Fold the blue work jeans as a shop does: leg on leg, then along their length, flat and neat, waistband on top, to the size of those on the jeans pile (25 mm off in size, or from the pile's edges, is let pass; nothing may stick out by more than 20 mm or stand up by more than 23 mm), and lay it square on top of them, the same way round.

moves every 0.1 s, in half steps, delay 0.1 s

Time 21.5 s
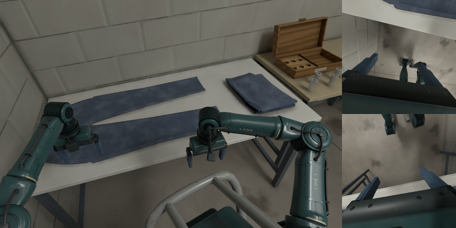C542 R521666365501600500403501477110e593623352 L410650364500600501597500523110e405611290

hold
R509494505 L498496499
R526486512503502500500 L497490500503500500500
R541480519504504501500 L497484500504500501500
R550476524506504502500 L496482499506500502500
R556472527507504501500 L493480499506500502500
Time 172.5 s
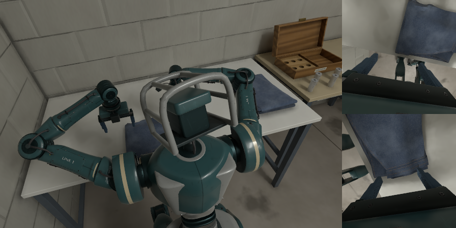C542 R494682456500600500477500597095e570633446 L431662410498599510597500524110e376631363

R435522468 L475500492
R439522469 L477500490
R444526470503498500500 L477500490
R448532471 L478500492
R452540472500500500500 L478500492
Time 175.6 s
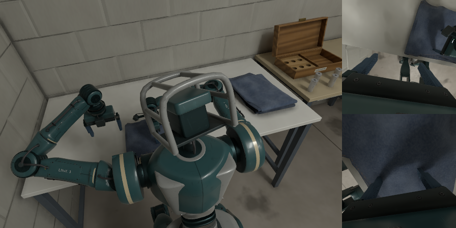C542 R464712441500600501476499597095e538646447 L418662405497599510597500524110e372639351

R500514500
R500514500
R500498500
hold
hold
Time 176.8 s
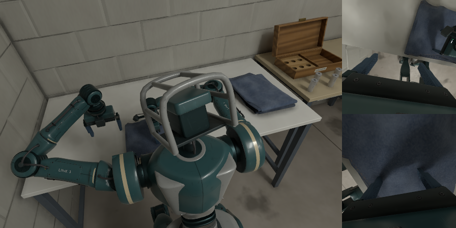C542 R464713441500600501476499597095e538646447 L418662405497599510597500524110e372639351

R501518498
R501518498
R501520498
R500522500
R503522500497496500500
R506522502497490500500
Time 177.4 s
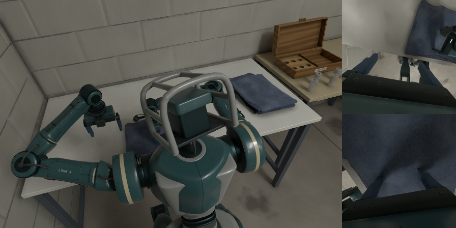C542 R464714441500600502476498597095e538647447 L418662405497599510597500524110e372639351

R509522505498486499500
R512522505498482499500
R513522506498480499500
R513522506498480499500
R513524506500480497500
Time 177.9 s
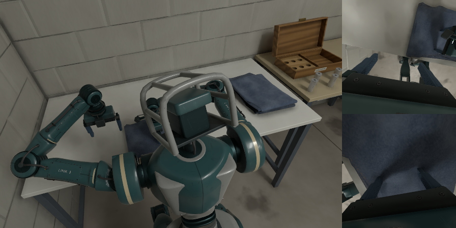C542 R466714442499600501464499593095e540647448 L418662405497599510597500524110e372639351

R515524507500480497500
R515524507498480496500
R515524507498480496500
R515524507500480497500
R515524507500480497500
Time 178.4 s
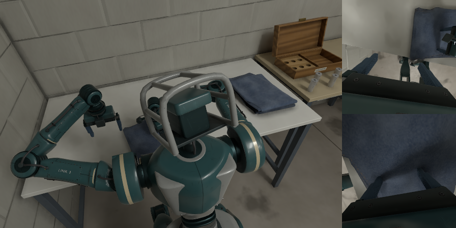C542 R468714443499600501450499586095e542648448 L418662405497599510597500524110e372639351

R515524507500480497500
R516524509500480497500
R515524507500482497500
R512524505
hold
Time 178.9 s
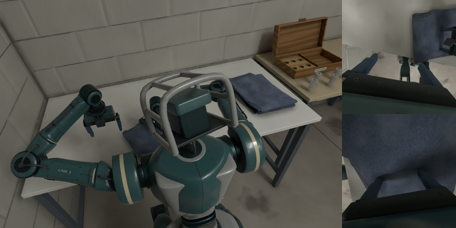C542 R470714444498600501438498578095e545648449 L418662405497599510597500524110e372639351

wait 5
R507522504
R509522502500494497500
R510522503500490497500
R513522503500488497500
R513522503500486497500
R514522502500486497500
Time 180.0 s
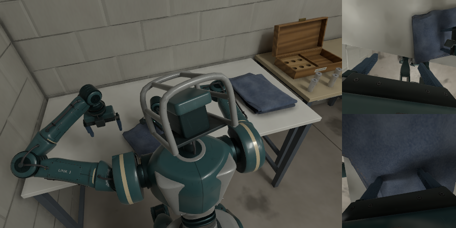C542 R471714444498600501434498575095e546648449 L418662405497599510597500524110e372639351

R516522503500484497500
R516522503500482497500
R517522502500482497500
R516522500500482497500
R516522500500482497500
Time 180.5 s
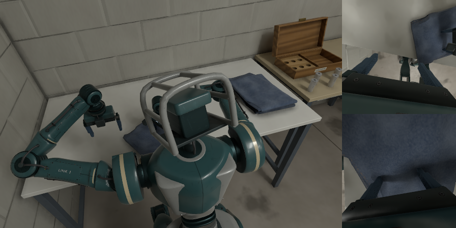C542 R473714445498600501426498567095e548648449 L418662405497599510597500524110e372639351

R517522499500480497500
R520522498500478497500
R520522498500478497500
R518522497500478497500
R518522497500478497500
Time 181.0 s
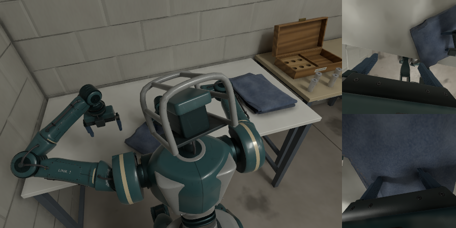C542 R475714444498600501416498554095e551648450 L418662405497599510597500524110e372639351

R520522496500478497500
R521522494500476497500
R521522494500476497500
R521522494500476497500
R521522494497476497500
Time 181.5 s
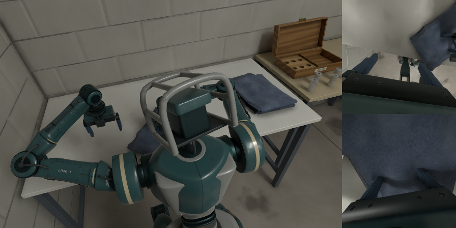C542 R479714443499600501408498538095e553648450 L418662405497599510597500524110e372639351

R521522491497478497500
R521522491500478497500
R522522490500476497500
R522522490498476499500
R520522488497478497500
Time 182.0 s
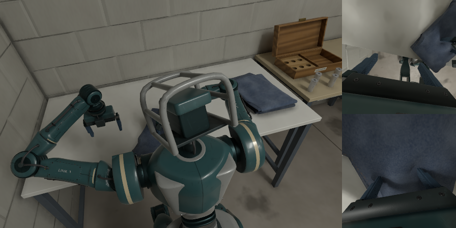C542 R482714442499600501402499520094e557648450 L418662405497599510597500524110e372639351

R520522488497478497500
R522522487498478499500
R522522487498480499500
R520522486498480496500
R519522487498480496500
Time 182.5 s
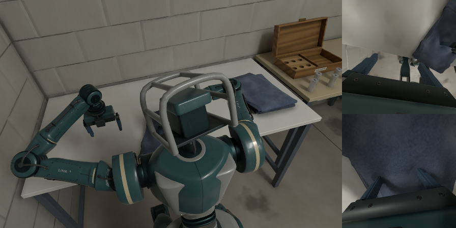C542 R486714439498600501400498503094e560648450 L418662405497599510597500524110e372639351

R520520486497480497500
R520520486497482497500
R517522486497484497500
R517522486498484499500
R517520486497484497500
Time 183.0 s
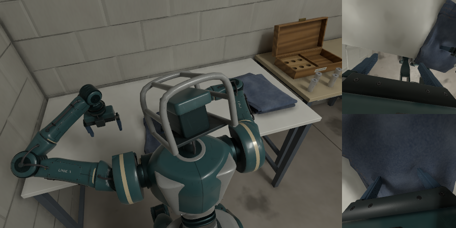C542 R489714437499600501401499488094e563648450 L418662405497599510597500524110e372639351

R517520486497486497500
R516522487497488497500
R515522489497488497500
R512520492
R511520493497496497500
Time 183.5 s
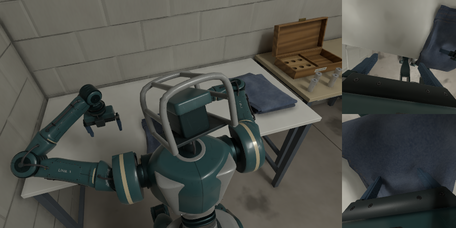C542 R491714434498600501403499477094e565648450 L418662405497599510597500524110e372639351

hold
hold
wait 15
R509520489
R510518482
R511518478
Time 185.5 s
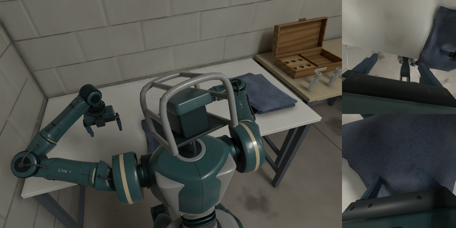C542 R492714434498600501403499476094e565648450 L418662405497599510597500524110e372639351

R510518477
R510516477
R510516477
R508516478
R507516480
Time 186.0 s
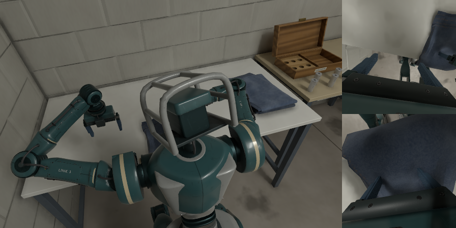C542 R493714429499600502403499475095e565648450 L418662405497599510597500524110e372639351

hold
R505516491
hold
hold
hold
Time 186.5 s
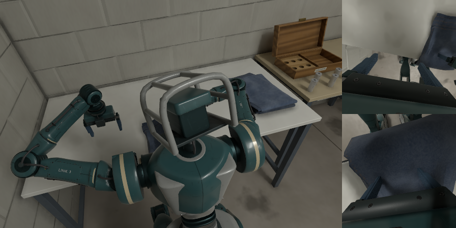C542 R493714428499600501403499475095e565648450 L418662405497599510597500524110e372639351

R503490497497500497516
R504478495495500496500
R504466495
R501452498
R501442498
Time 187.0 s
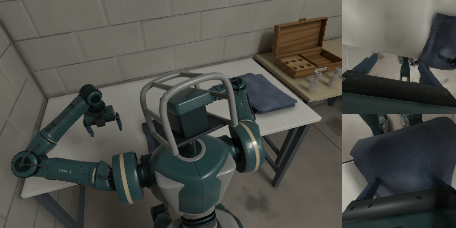C542 R494709427500600499403500475110e565645450 L418662406497599510597500524110e372639351

R503440497503500500500
R510438495507500501500
R516436490510500501500
R523438485509500502500
R528440482509500502500
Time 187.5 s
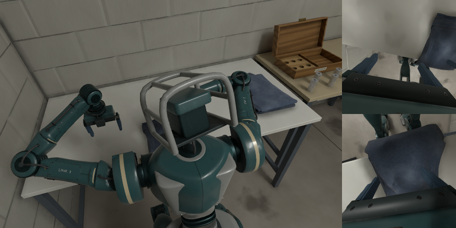C542 R496692425500600504403501475110e567636448 L418662406497599510597500524110e372639351

R534444479509500502500e528458482
R538448477507500501500
R539454476507500501500
R538460477507500501500
R534468479504500501500
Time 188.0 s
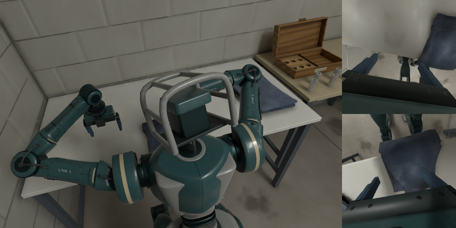C542 R505677420497599512403500475110e575626443 L418662406497599510597500524110e372639351

R528474482504500501500
R518486489
hold
hold
hold
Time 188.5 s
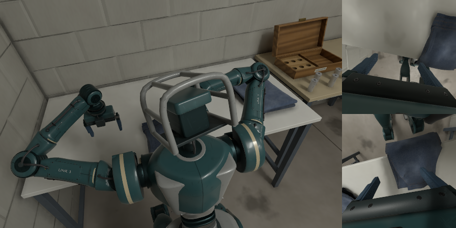C542 R511672416496599516403500476110e580623440 L418662405497599510597500524110e372639351

B497500500
B489500500
B477500500
B464500500
B453500500
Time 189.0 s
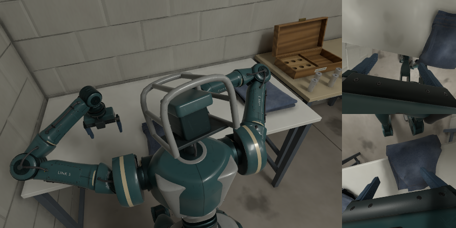C542 R512672412497599515403500476110e581623436 L419662401497600509597500524110e374639347

B445500500
B439500500
B436500500
B435500500
B437500500
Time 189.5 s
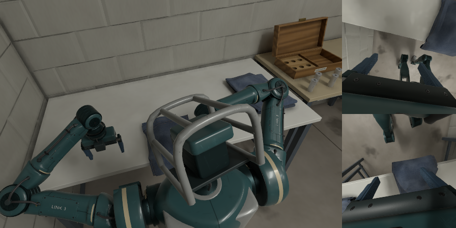C542 R519672383497599515403500476110e588623407 L426662372497599510597500524110e381639318

B441500500
B448500500
B457500500
B467500500
B479500500
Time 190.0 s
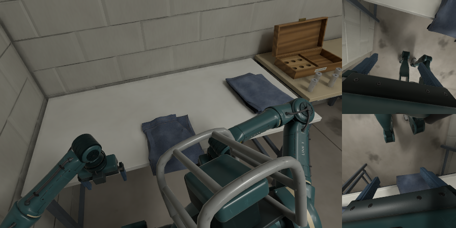C542 R526672353496599515403500476110e595623378 L433662343497599510597500524110e388639288

B491500500
hold
hold
hold
hold
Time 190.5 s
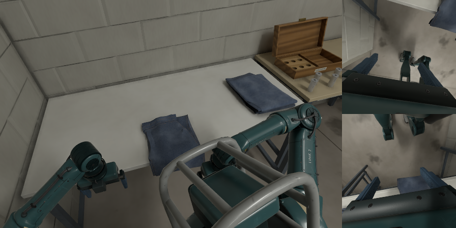C542 R527672348497599515403500476110e597623372 L434662338497599510597500524110e389639283

hold
hold
hold
R498502496497500500500
R495504490492502503500
R492506482486506507500e506504500
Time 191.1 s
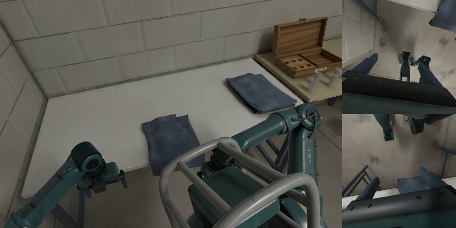C542 R527672347496599514403500476110e597623372 L434662337497599510597500524110e389639283

R488506474479508509500e508506499
R483506467472510511500e509512502
R477506459466514513500e510514503
R471502454460518516500e513516503
R466494450454522516500e515520505
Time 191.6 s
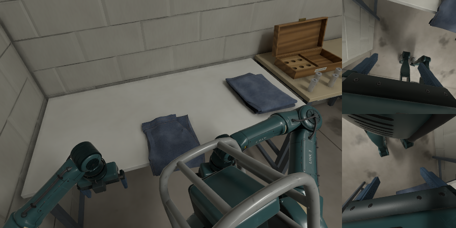C542 R522674339487599491402485488110e599626373 L434662337497599510597500524110e389639283

R462486449448526518500e519524503
R456476449443530520500e521526503
R450462454438534520500e521528503
R445448463435538521500e520528501
R440438475432542521500e520530501
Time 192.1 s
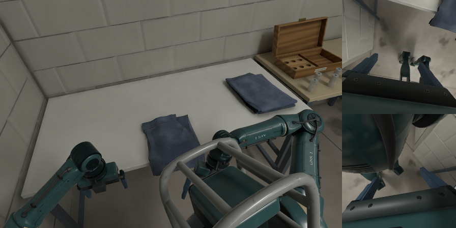C542 R510667326462578451408471527110e603632374 L434662337497599510597500524110e389639283

R437428491428546520500e523530501
R436420511425550520500e523528498
R436414532423552519500e521532500
R440416554422554517500e517532499
R445420577422556515500
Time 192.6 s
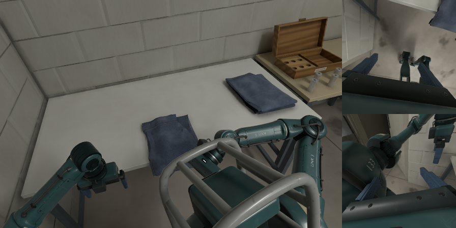C542 R493647328425528440437493577110e608639374 L434662337497599510597500524110e389639283

R454432597422558515500
R465446615421560512500
R479462626423560510500
R491480634424558509500
R504504637425558507500e508526497
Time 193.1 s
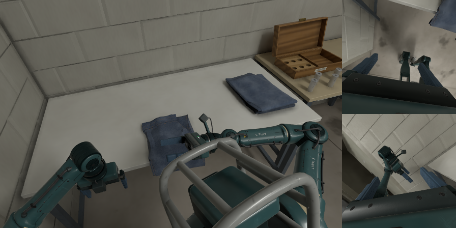C542 R484632357402489485481551584110e612646373 L434662337497599510597500524110e389639283

R516526638428560504500e510530498
R529544633429560500500e513526498
R542562623433558498500e510520495
R552578608437556496500e510522495
R561588595440556493500e507522498
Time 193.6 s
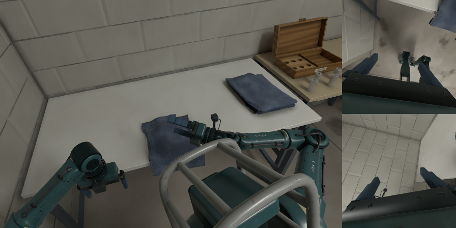C542 R491643392410497544514593535110e615653372 L434662337497599510597500524110e389639283

R568592577444554492500
R568594559450550491500
R568586540454546489500
R566574525459542489500e500516500
R559562511467536490500e500520500
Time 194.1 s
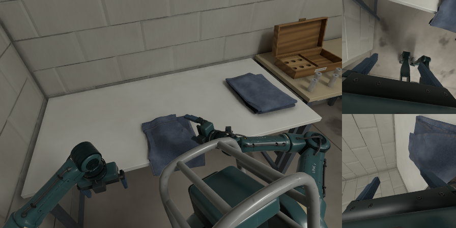C542 R510666409440532573525595479110e617657371 L434662337497599510597500524110e389639283

R551550502474530491500e497514500
R542534494479526490500e495506503
R535528490482522493500e495506503
R528520489487518494500e495504503
R523514491490514494500e495504503
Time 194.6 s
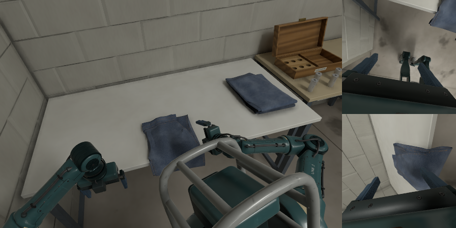C542 R522677408462552577522585453110e617661371 L434662337497599510597500524110e389639283

R518510492491510495500e495506503
R511508493494508498500e497504503
R505502497
R501500498
hold
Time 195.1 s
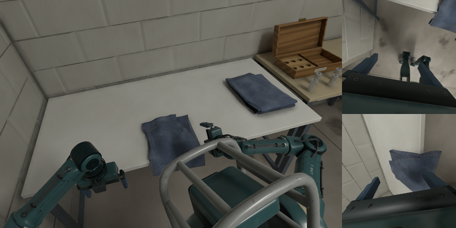C542 R525679407469557576521582447110e616661371 L434662337497599510597500524110e389639283

hold
hold
R500502497 L501502508502506504500
R500506497503500500500 L502504520503512505500
R498510496504500501500 L505504525505516507500
R498510496504500501500 L503504527503516508500
